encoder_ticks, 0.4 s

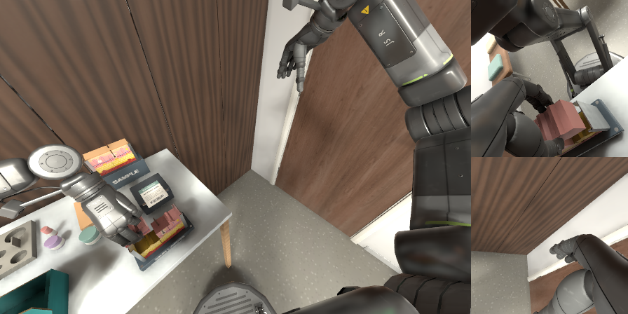R joints 108 49 -65 86 -104 98 -147, 524 -294 1283, 0 0 -100, 100 0 0, 96, tips 15 -12 123, 21 106 124, 4 106 125, -13 107 122, -28 104 102. L joints 104 61 -107 116 126 -78 -104, 317 209 1007, 18 -9 -98, 85 52 10, 38, tips 14 -21 124, 23 -74 125, 6 -74 125, -10 -43 55, -22 -42 51. Torso joints 337. Base. Camera 80 -20 1434, 71 -18 -68, -24 -97 0
3271,2604,1305,3027,866,3162,379,96,15,-12,123,21,106,124,4,106,125,-13,107,122,-28,104,102,3233,2742,828,3373,3480,1165,866,38,14,-21,124,23,-74,125,6,-74,125,-10,-43,55,-22,-42,51,337,0,0,2048

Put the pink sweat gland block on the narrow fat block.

3271,2604,1305,3026,866,3162,379,96,15,-12,123,21,106,124,4,106,125,-13,107,122,-28,104,102,3221,2740,827,3370,3477,1174,860,23,18,-57,111,21,-55,120,5,-56,118,-10,-43,56,-21,-42,51,337,0,0,2048
